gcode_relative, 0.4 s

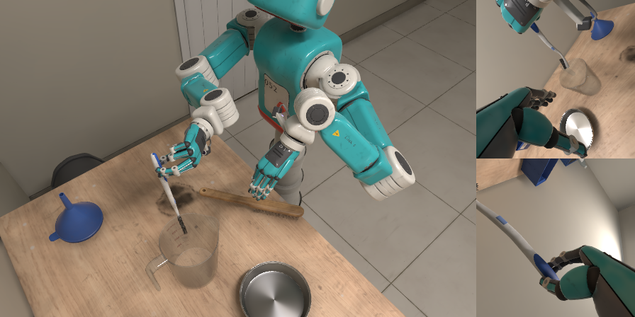R 471 131 337, 97 -22 -10, 23 95 21, 11, tips 10 20 82, 15 41 84, 4 41 83, -6 27 38, -14 28 33. L 309 222 260, 0 0 -100, -100 0 0, 63, tips 10 8 81, 14 -69 82, 3 -70 83, -8 -70 80, -19 -69 68. Camera 603 502 814, -39 -50 -77, -78 62 0

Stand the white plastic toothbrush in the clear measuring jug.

T1 G91 G1 X7.3 Y-1.3 Z-61.9 A-0.2 B0.8 C3.2 S0.0
T2 G91 G1 X0.1 Y0.0 Z0.0
